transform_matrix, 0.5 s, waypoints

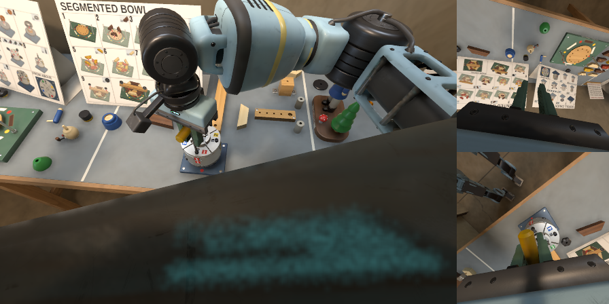R 370 -6 173, -1 0 -100, 67 74 -1, 18. L 467 380 315, 58 -1 -82, 30 94 19, 21. Base. Head -15 60. Camera 108 -17 542, 48 -13 -87, -26 -97 0
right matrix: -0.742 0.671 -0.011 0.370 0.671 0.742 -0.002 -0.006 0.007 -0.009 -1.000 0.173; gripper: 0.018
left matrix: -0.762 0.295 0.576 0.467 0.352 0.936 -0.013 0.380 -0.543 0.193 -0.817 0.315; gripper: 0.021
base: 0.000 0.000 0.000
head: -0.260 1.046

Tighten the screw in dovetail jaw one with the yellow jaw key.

right matrix: -0.823 0.568 -0.010 0.370 0.568 0.823 -0.004 -0.006 0.007 -0.009 -1.000 0.180; gripper: 0.000
left matrix: -0.762 0.295 0.576 0.467 0.353 0.936 -0.013 0.380 -0.543 0.193 -0.817 0.315
